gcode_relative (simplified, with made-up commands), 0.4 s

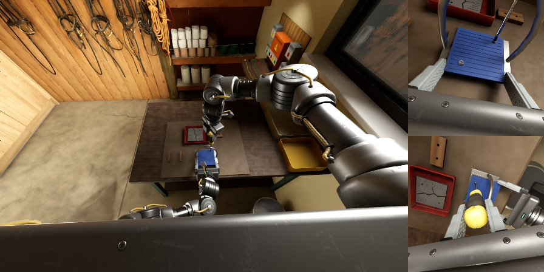R 540 -62 207, 0 0 -100, -86 -51 0, 32. L 458 -33 33, 82 0 -57, 0 -100 1, 101. Base. Head -2 55. Camera 121 -3 818, 57 -2 -82, -4 -100 0

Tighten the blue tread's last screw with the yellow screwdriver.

T1 G91 G1 X0.1 Y0.4 Z-0.1 A-0.1 B0.2 C-50.0 S0.5
T2 G91 G1 X0.0 Y0.0 Z0.0 A0.0 B0.0 C0.0 S91.4
